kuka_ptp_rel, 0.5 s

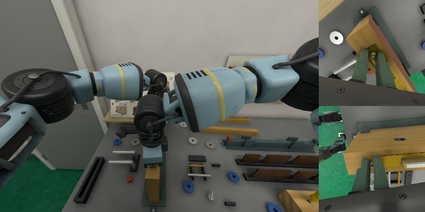R joints 130 7 -108 108 -69 69 -4, 346 34 1057, 0 1 -100, 99 13 0, 8. L joints 118 7 -108 66 -71 81 7, 553 33 1057, 0 0 -100, -74 -67 0, 15. Torso joints 488. Base. Head 2 35. Camera 140 4 1429, 82 3 -57, 3 -100 0

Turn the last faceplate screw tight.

R: PTP_REL {A1 8.00, A2 -3.18, A3 -7.09, A4 0.30, A5 7.37, A6 -7.86, A7 60.69}
R: GRIP(0.5)
L: PTP_REL {A1 3.55, A2 -1.20, A3 -5.84, A4 0.01, A5 5.77, A6 -3.30, A7 62.89}
SET_torso({t1 -1.1})
